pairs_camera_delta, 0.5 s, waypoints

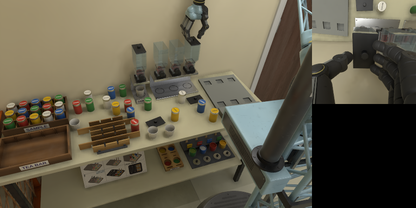R 210 -382 1348, -5 75 66, -96 16 -25, 45, tips 0 -36 176, 30 27 178, 0 32 178, -30 26 178. Base. Camera 962, 1 -75 -66

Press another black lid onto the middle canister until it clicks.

position x=+19 y=+23 z=-73 rotation rx=-0.2 ry=+8.2 rz=+6.4 grip=-16 thumb thumb_x=+0 thumb_y=+8 thumb_z=+0 index index_x=+0 index_y=-2 index_z=+0 middle middle_x=+0 middle_y=-7 middle_z=+0 ring ring_x=+0 ring_y=-2 ring_z=+0 | base forward=+0 left=+0 turn_left=+0.0
